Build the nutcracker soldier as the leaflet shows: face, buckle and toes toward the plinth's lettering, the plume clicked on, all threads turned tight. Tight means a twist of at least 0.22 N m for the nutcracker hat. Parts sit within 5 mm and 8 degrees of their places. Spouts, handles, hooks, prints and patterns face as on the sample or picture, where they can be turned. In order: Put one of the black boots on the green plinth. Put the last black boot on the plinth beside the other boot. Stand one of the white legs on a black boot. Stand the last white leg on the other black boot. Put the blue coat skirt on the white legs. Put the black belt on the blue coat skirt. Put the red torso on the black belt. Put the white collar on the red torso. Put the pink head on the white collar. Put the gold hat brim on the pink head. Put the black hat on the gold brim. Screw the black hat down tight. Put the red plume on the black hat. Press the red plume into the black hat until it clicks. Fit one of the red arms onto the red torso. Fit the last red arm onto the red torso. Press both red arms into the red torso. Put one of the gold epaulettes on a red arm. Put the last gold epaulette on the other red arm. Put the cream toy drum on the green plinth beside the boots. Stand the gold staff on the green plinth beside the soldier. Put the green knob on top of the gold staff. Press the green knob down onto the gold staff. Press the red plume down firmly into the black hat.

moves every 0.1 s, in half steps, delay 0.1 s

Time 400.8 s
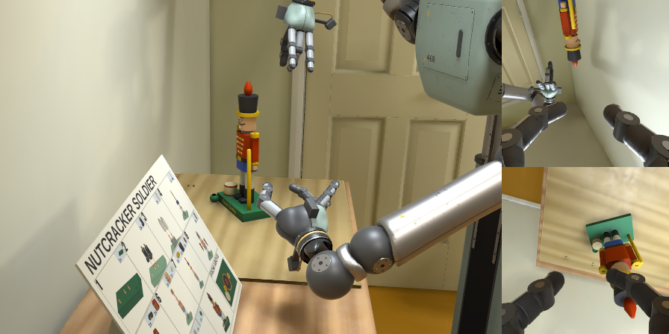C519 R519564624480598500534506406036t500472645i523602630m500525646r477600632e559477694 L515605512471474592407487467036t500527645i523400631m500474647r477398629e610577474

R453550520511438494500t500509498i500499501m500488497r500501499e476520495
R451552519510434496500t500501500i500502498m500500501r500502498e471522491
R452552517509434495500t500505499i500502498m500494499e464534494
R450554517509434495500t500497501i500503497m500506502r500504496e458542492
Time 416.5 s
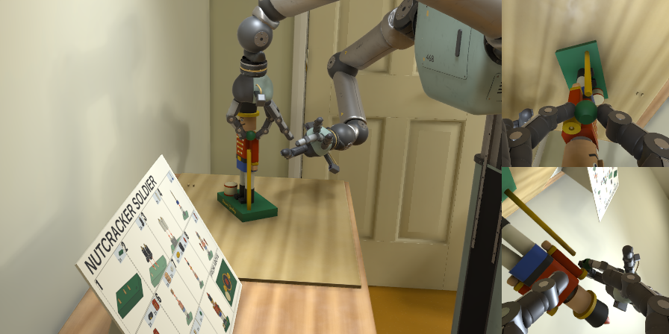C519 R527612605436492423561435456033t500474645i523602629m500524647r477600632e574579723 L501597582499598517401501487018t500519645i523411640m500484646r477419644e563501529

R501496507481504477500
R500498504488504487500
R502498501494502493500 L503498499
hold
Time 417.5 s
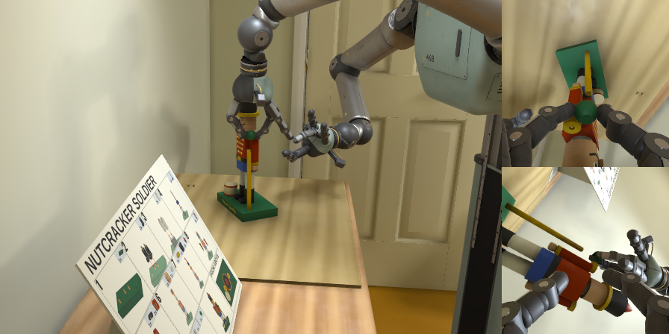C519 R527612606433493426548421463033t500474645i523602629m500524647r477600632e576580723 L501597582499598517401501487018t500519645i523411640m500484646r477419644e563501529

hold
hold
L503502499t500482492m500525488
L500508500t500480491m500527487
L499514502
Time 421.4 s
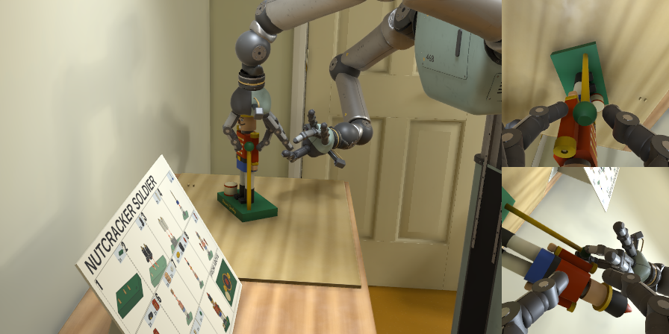C519 R527612606433493426548421463033t500474645i523602629m500524647r477600632e576580723 L500605583499598517401501487036t500528644i523405636m500474646r477408637e561506530

Lr500491493
Li500496497r500493494
L501502496496504500500
L501504492491512501500i500496497
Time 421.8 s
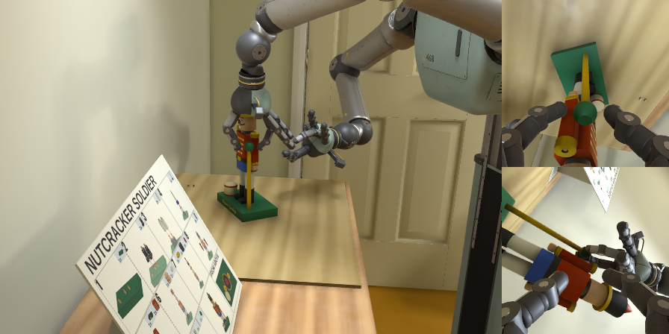C519 R527612606433493426548421463033t500474645i523602629m500524647r477600632e576580723 L500605583499599517401501487036t500528644i523403634m500474646r477399631e561506529

L501506487487520501500i500496496
L500508483482526501500i500496497r500499499
L501514481480528501500
L500520483485524500500i500496496e493512538
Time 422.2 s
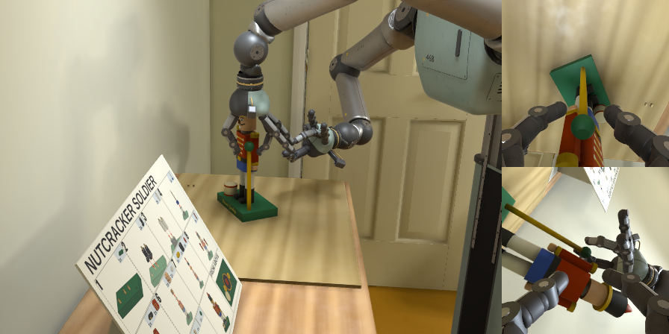C519 R527612606433493426548421463033t500474645i523602629m500524647r477600632e576580723 L499607580500600506400500504036t500528644i523400631m500474646r477398629e560504536

L502536490489516500500i500498498e488534519
L502550494e483552506
L501558496e483558500
L501558496
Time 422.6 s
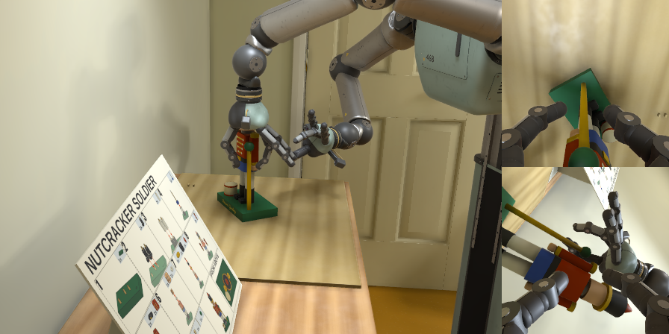C519 R527612606433493426548421463033t500474645i523602629m500524647r477600632e576580723 L499617578501600500401501513036t500528644i523397629m500474646r477398629e557513540

L503548499
L504532501
L504520500e495526502
L503514499e495528496
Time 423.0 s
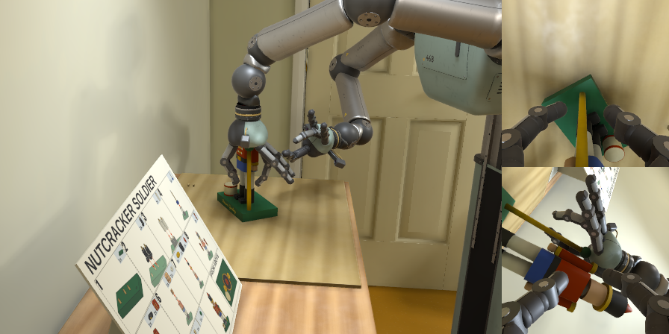C519 R527612606433493426548421463033t500474645i523602629m500524647r477600632e576580723 L499625578501600500401501513036t500528644i523397629m500474646r477398629e556518541

L501514496e496522499
L503516497
L503518497
L504518500
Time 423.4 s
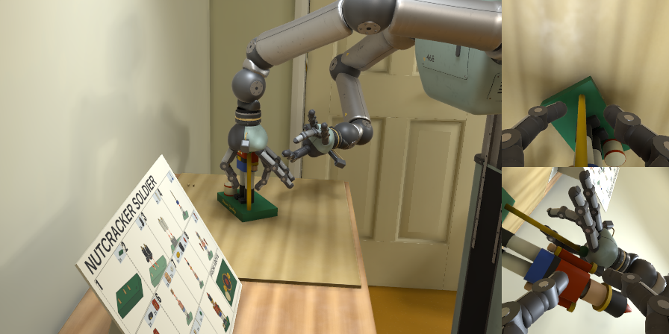C519 R527612606433493426548421463033t500474645i523602629m500524647r477600632e576580723 L499628578501600500401501513036t500528644i523397629m500474646r477398629e555522540

L504520500
L505522498
L504524495
L504526495
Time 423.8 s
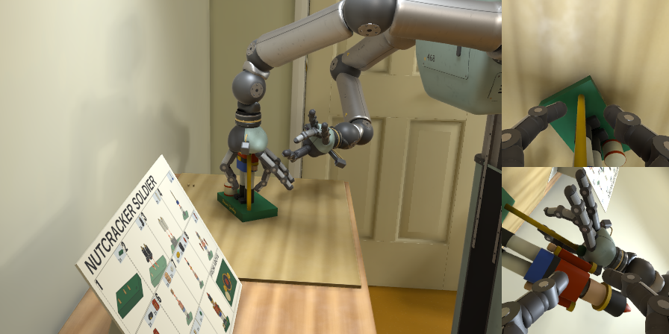C519 R527612606433493426549421463033t500474645i523602629m500524647r477600632e576580723 L499628578500600501401500513036t500528644i523397629m500474646r477398629e555523540

hold
hold
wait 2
L510524497
L510522497
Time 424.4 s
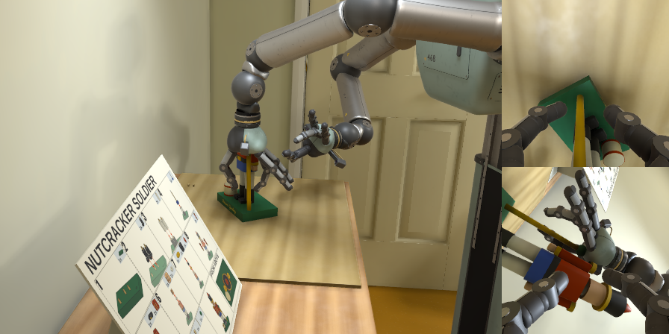C519 R527612606433493426548421463033t500474645i523602629m500524647r477600632e576580723 L498628578500600502401500513036t500528644i523397629m500474646r477398629e555523540

L510518497
L512516496
L510514496
L510512497
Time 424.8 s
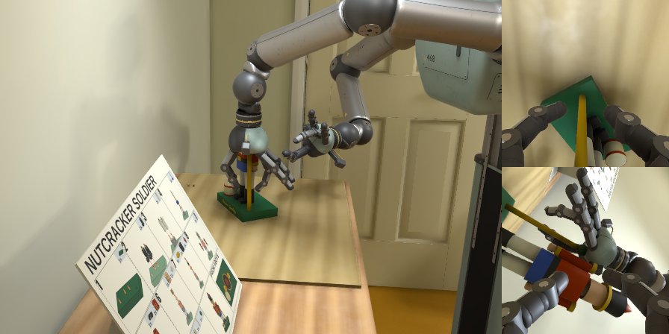C519 R527612606433493426548421463033t500474645i523602629m500524647r477600632e576580723 L499628578501600501401501513036t500528644i523397629m500474646r477398629e555523539

hold
hold
hold
R498496506506500500500 L505510498
R490492513514498502500t500499500m500502500 L506506496
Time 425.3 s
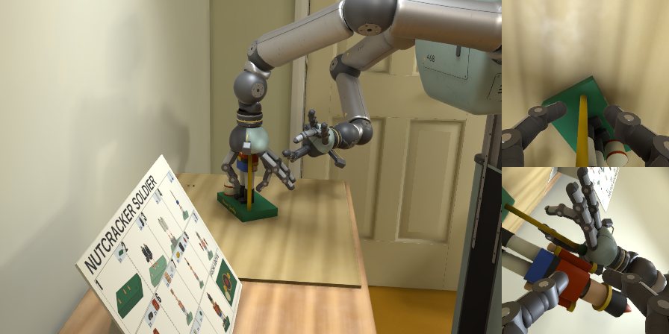C519 R527612606433493426548421463033t500474645i523602629m500524647r477600632e576580723 L500628578501600501401501513036t500528644i523397629m500474646r477398629e555522539

R479486526527496502500t500495500m500505500 L506496496
R467480539537494504500t500494500m500506500 L504488491t500502500m500498500
R458474550547490506500 L503478477t500506500m500494500
R455470557554488505500 L504470463t500507500m500493500
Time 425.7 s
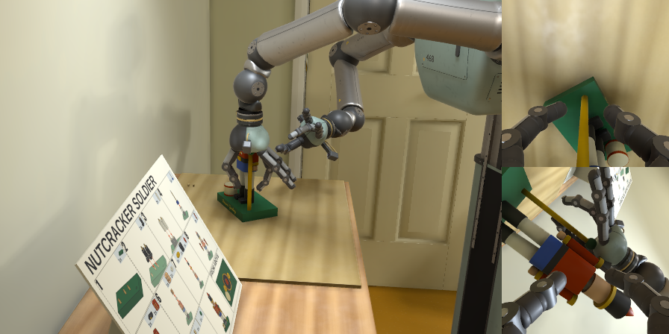C519 R522610612434506425551430450040t500471645i523602629m500528647r477600632e576568730 L500627577501600500401501513036t500528644i523397629m500474646r477398629e556521538

R455468564559484504500 L512464453502494501500
R457468569559478504500 L523458449506488502500
R466468573557474503500 L535450445507484503500
R476470576555472503500 L543442442509480504500
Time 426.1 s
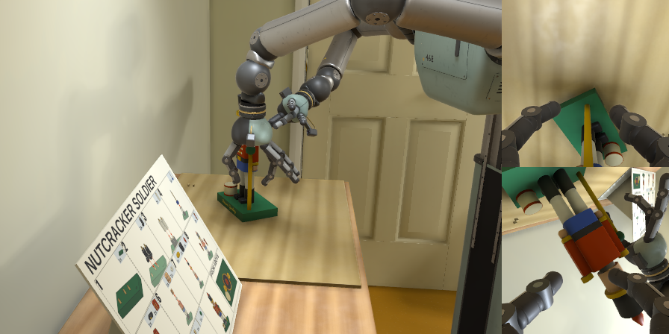C519 R511604625443534426561457433045t500468645i523602629m500531647r477600632e583544740 L502620568500600501400500509049t500534644i523397629m500467646r477398629e558515528

R490472578551470501500 L547436441509476504500
R502472581551466501500 L549432438510474502500e553464407
R513472581549462501500 L549434438510476502500e559466412
R520474579546458497500 L551436438513476501500e564472416
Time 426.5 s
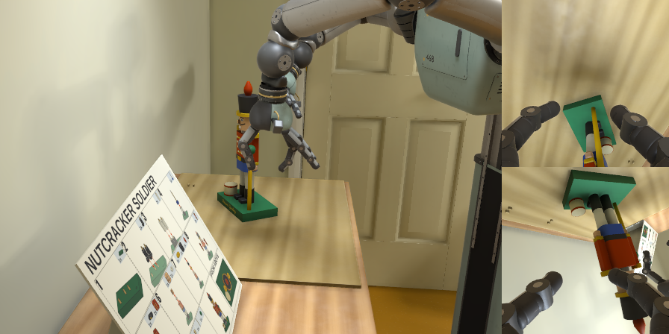C519 R508597645459564434578487439045t500468645i523602629m500531647r477600632e593532743 L512605554496600509401497489050t500534644i523397629m500467646r477398629e572505501

R524476574543458496500 L551436438513476501500
R524478564536460495500 L547436441511478500500
R521482554530464495500 L545436441511478500500
R518486540522472494500 L544442444511478500500
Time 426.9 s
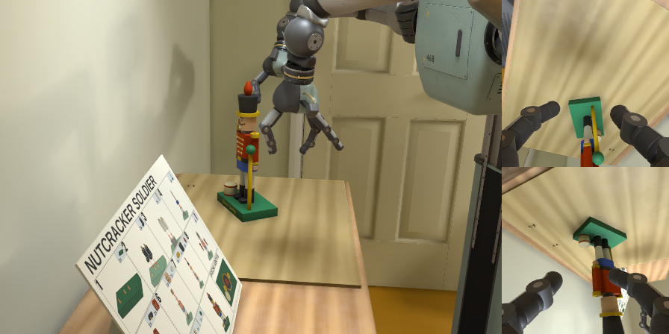C519 R513592660476580445592500460045t500468645i523602629m500531647r477600632e592532743 L521592543492599515404497474050t500534644i523397629m500467646r477398629e584502488

R514492523513480494500 L539448451509480499500
R509496510508488497500 L534456460507484499500
L525470471505490498500
L515484484503496499500
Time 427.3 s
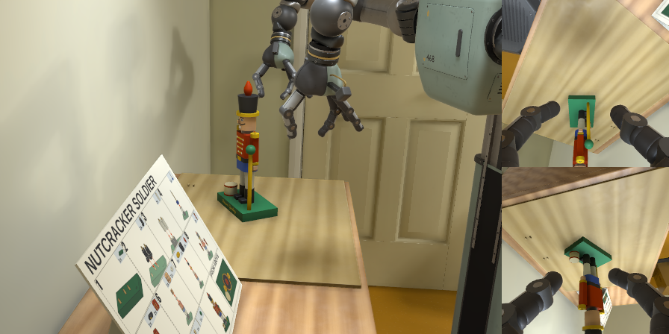C519 R515590667487586451597500474045t500468645i523602629m500531647r477600632e588533741 L529581533489597521409499459050t500534644i523397629m500467646r477398629e598501476

R503502499500498500500 L507492492
L503496499500498500500
hold
R503498497 L503500499
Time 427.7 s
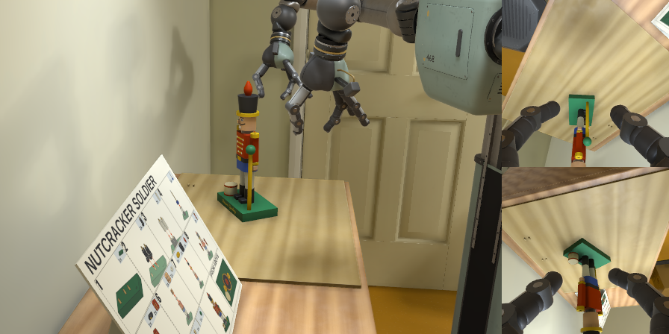C519 R515590667487587452597500475045t500468645i523602629m500531647r477600632e587533741 L531579531489597522410500457050t500534644i523397629m500467646r477398629e601501475

R503498497
hold
R502498494
R500494489504496501500
R496488477507492503500t500497500m500503500
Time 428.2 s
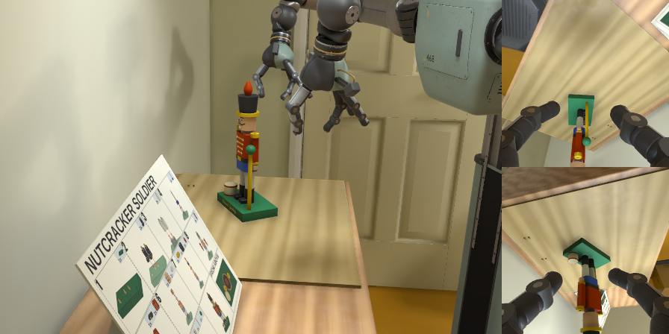C519 R515590666488587452597500475045t500468645i523602629m500531647r477600632e586534741 L531579531489597522410500457050t500534644i523397629m500467646r477398629e601501475

R492482462510486506500t500493500m500507500
R489478452512484507500t500490500m500510500
R490480451513484505500t500488500m500512500e429508467
R490480451511484504500t500487500m500512500e434486465 Le497502501
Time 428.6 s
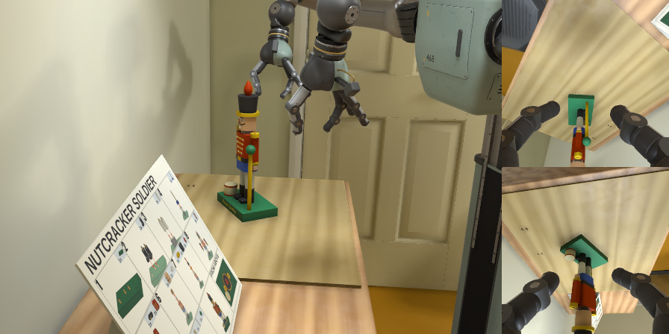C519 R513587660488589457599505484055t500463645i523602629m500536647r477600632e577537737 L531579531489597522410500457050t500534644i523397629m500467646r477398629e601501475

R492480456511484504500t500487500m500512500e444468467 Le497502501
R490476451513482505500t500487500m500512500e442454462
R486470438516478504500t500487500m500512500e430442448
R483468431517474505500t500487500m500512500e424436431
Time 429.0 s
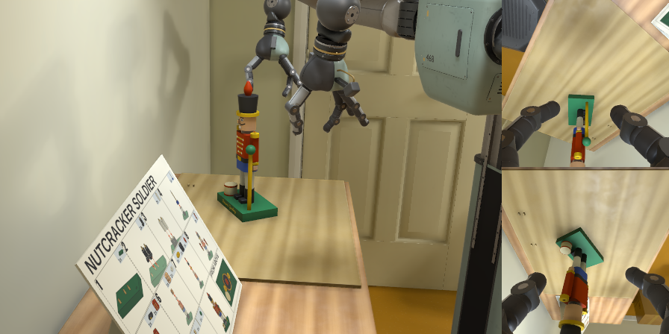C519 R511583649491593463600509498083t500449645i523602629m500550647r477600632e564530730 L531579531489597522410500457050t500534644i523397629m500467646r477398629e601501475

R480466421519470506500t500488500m500512500e426422416
R479462412521468506500t500488500m500511500e431408399
R482460411522468505500t500490499e443402389
R481462413521466502500e458400380
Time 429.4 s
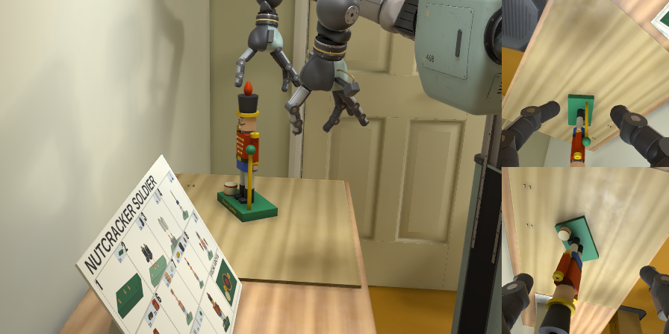C519 R506576633494597475597511521111t500436646i523602629m500564647r477600632e548513712 L531579531489597522410500457050t500534644i523397629m500467646r477398629e601501475

R481462413519466501500t500497499e472398370
R480464416519468501500t500499500e488404364
R480466421517470500500e501418363
R483470429515472500500e511434366
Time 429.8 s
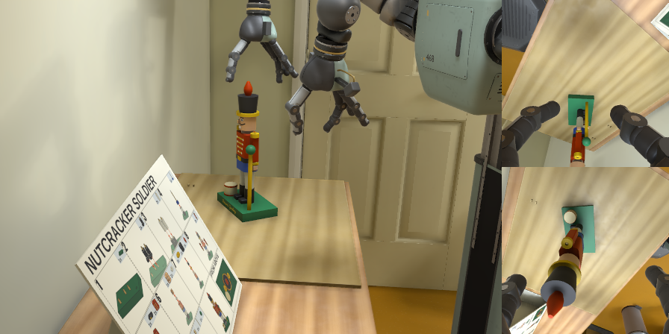C519 R501568614498599489588507546120t500430645i523602629m500568647r477600632e543492685 L531579531489597522410500457050t500534644i523397629m500467646r477398629e601501475

R488476445512478498500e516454392
R492482462509484499500e514470417
R496488479504490500500e508486447
R499494491502494501500
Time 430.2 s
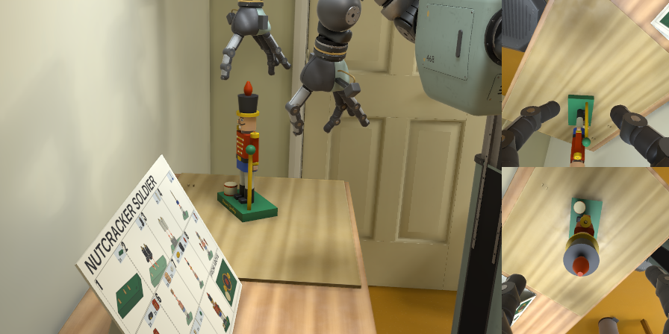C519 R498563601500600500579500562121t500430645i523602629m500568647r477600632e546479659 L531579530489597522410500457050t500534644i523397629m500467646r477398629e601501475

hold
hold
hold
hold
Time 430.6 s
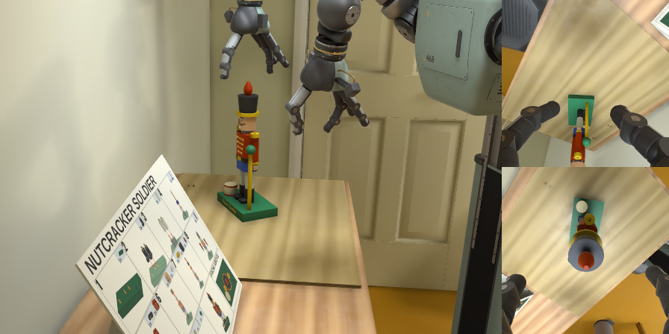C519 R497562600500600500578500563120t500430645i523602629m500568647r477600632e547479658 L531579531489597522410500457050t500534644i523397629m500467646r477398629e601501475

hold
hold
R502498505
hold
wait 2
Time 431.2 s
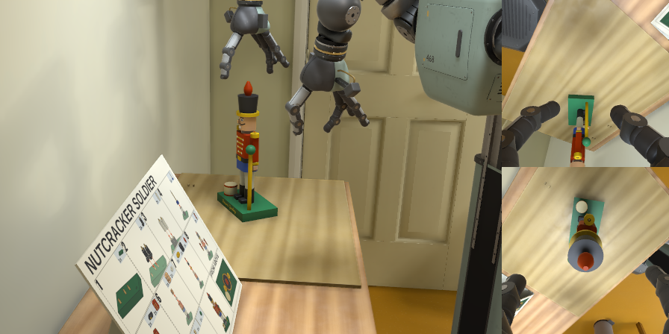C519 R497562600500600500578500563120t500430645i523602629m500568647r477600632e547479659 L531579531489597522410500457050t500534644i523397629m500467646r477398629e601501475

R501510503
R503522503
R503540503
R503556503
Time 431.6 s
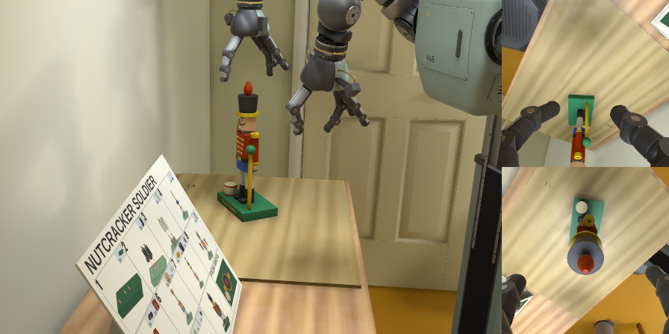C519 R497565600500600500577500563120t500430645i523602629m500568647r477600632e546480659 L531579530489597522410500457050t500534644i523397629m500467646r477398629e601501475

R504566501
R502568501
R501566503
R501562503
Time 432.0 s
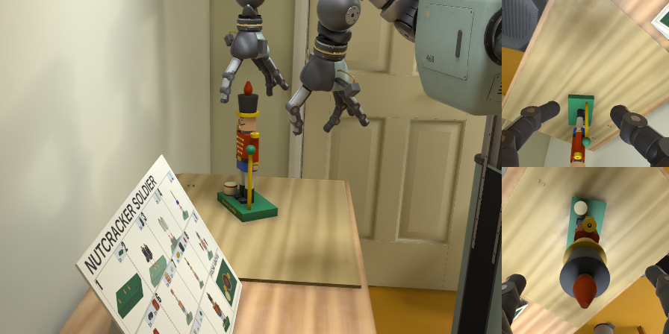C519 R497579600500600500577500563120t500430645i523602629m500568647r477600632e541487660 L531579531489597522410500457050t500534644i523397629m500467646r477398629e601501475

R504550501
R504538501
R503526503500500500500
R501518503
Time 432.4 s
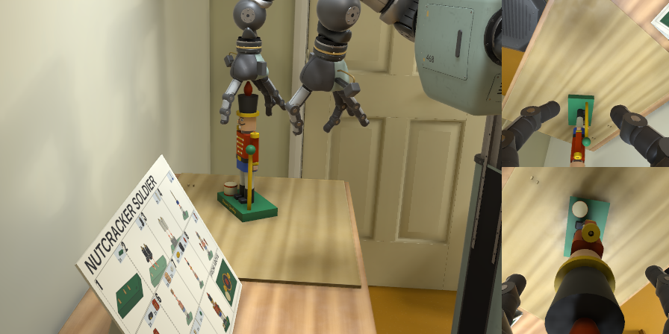C519 R497590600500600500577500563120t500430645i523602629m500568647r477600632e537493661 L531579531489597522410500457050t500534644i523397629m500467646r477398629e601501475

R502512501
R504512501
R503514503
hold
